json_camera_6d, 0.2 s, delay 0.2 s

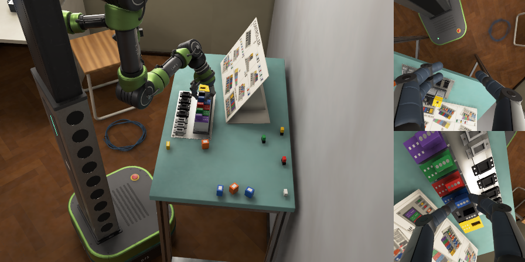R 27 -146 1785, -3 64 77, -90 -36 26, 27, tips 0 -12 146, 12 23 148, -12 41 147. L -258 -318 1809, 5 72 70, -16 -68 71, 61, tips 0 39 146, 12 -39 147, -12 -39 147. Base. Camera 1303, 1 -68 -73
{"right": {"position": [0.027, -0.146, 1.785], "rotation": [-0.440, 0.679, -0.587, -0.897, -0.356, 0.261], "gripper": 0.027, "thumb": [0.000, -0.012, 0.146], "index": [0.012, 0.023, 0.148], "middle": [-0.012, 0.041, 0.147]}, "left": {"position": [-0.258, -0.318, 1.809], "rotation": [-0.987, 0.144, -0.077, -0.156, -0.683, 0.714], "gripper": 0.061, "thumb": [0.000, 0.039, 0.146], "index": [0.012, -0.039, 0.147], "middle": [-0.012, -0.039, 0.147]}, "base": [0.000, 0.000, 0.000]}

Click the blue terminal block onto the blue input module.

{"right": {"position": [0.027, -0.135, 1.797], "rotation": [-0.440, 0.680, -0.586, -0.897, -0.355, 0.262], "gripper": 0.011, "thumb": [0.000, 0.002, 0.141], "index": [0.012, -0.001, 0.140], "middle": [-0.012, 0.041, 0.147]}, "left": {"position": [-0.259, -0.318, 1.809], "rotation": [-0.987, 0.144, -0.077, -0.156, -0.683, 0.714], "gripper": 0.061, "thumb": [0.000, 0.039, 0.145], "index": [0.012, -0.038, 0.147], "middle": [-0.012, -0.039, 0.147]}, "base": [0.000, 0.000, 0.000]}
